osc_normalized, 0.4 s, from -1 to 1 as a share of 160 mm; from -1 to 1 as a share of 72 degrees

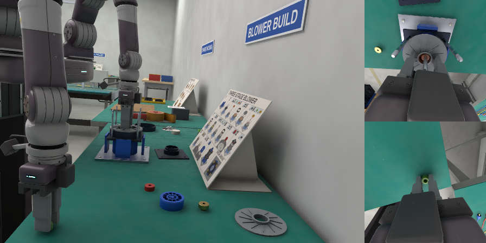R 387 -438 19, 0 0 -100, 10 -99 0, 19. L 335 57 117, 0 0 -100, 18 -98 0, 50. Base. Camera 714 -868 326, -18 97 -18, 97 20 9

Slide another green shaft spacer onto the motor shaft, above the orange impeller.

[-0.001, 0.017, 0.072, 0.000, 0.000, 0.000, 1.00, 0.001, -0.005, 0.079, 0.000, 0.000, 0.000, -0.06, 0.000, 0.000, 0.000]
